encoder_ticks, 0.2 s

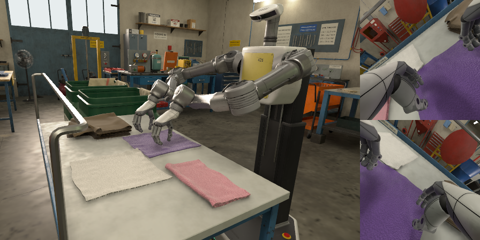R joints 52 56 -70 112 38 -64 66, 649 -203 851, -7 -2 -100, 98 17 -7, 38, tips 14 24 134, 25 78 135, 6 78 135, -11 78 131. L joints 68 29 -85 107 37 -88 106, 616 -9 851, -7 -1 -100, -98 -18 8, 38, tips 14 -24 134, 25 -78 135, 6 -78 135, -11 -78 131. Torso joints 720. Base. Camera 977 976 1236, -40 -88 -26, -92 40 4
2640,2685,1255,3321,2475,1324,2797,38,14,24,134,25,78,135,6,78,135,-11,78,131,2825,2381,1085,3260,2469,1052,3259,38,14,-24,134,25,-78,135,6,-78,135,-11,-78,131,720,0,0,2048

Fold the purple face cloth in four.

2601,2707,1261,3368,2412,1327,2828,38,14,24,134,25,78,135,6,78,136,-11,78,132,2815,2371,1067,3298,2424,1009,3297,38,14,-23,134,25,-78,135,7,-78,136,-11,-78,131,720,0,0,2048
